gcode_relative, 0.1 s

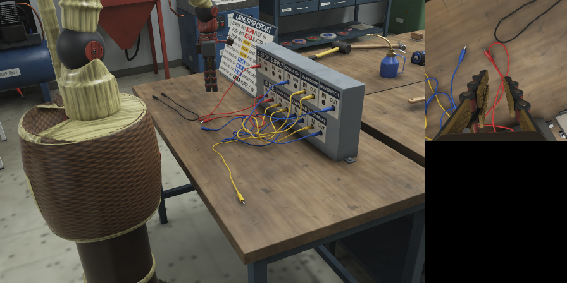R 494 241 147, 0 0 -100, 38 92 0, 25. Base. Camera -38 -1174 716, 30 83 -47, 92 -38 -7

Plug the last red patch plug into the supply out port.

G91 G1 X-6.4 Y-1.6 Z-3.9 A-0.1 B-0.3 C7.4 S25.4
